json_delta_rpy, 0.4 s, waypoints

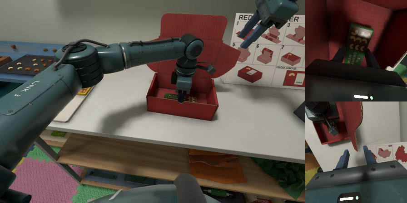R 606 -167 243, 26 26 -93, 96 0 27, 44. L 534 -5 24, -1 0 -100, -100 0 1, 55. Base. Head 12 43. Camera 110 17 393, 72 15 -68, 21 -98 0

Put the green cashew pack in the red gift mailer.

{"right": {"position": {"x": -0.4, "y": 0.1, "z": -0.1}, "rotation": {"roll": 0.0, "pitch": 0.2, "yaw": -0.4}}, "left": {"position": {"x": 0.4, "y": 0.1, "z": -6.7}, "grip": 0.62}, "base": {"forward": 0.0, "left": 0.2, "turn_left": 0.0}}
